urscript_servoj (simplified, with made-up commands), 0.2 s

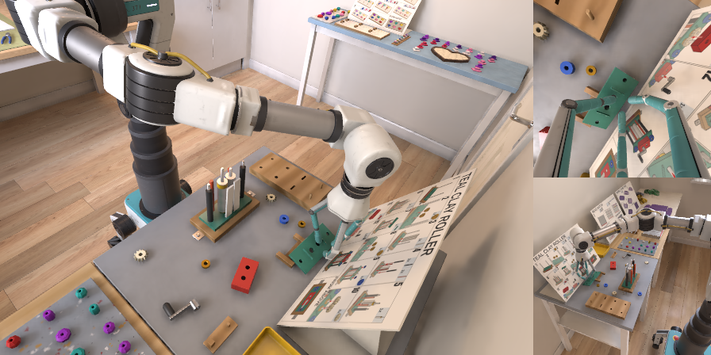R joints 94 4 -103 52 99 -81 48, 727 -3 31, -4 0 -100, 100 0 -4, 27, tips 0 -20 199, 17 10 199, -17 10 199. Torso joints 307. Base. Camera 835 -450 637, -41 60 -69, 76 64 10
servoj([1.6381, 0.0646, -1.7997, 0.9141, 1.7357, -1.4135, 0.8345])
rq_move(215)
set_thumb([0.000, -0.020, 0.199])
set_index([0.017, 0.010, 0.199])
set_middle([-0.017, 0.010, 0.199])
set_torso([0.307])
set_base([0.000, 0.000, 0.0000])

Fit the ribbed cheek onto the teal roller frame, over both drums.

servoj([1.6276, 0.0668, -1.8046, 0.9226, 1.7236, -1.3969, 0.8425])
set_middle([-0.018, 0.010, 0.199])
set_base([0.000, 0.000, -0.0001])
